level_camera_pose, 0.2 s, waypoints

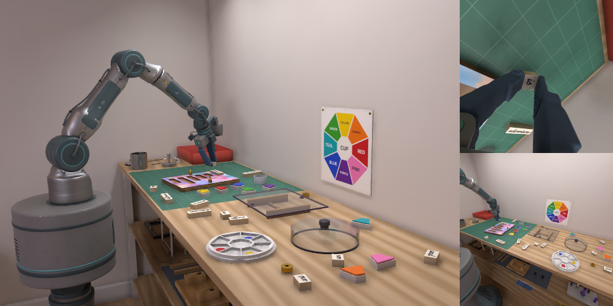R -89 354 1945, 22 93 30, 53 -37 76, 24. Base. Camera 414, -1 16 99, 100 3 0
R478588736522593530553463576024 B500500500

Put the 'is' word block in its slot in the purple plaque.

R476583724525593525566464567014 B500501500
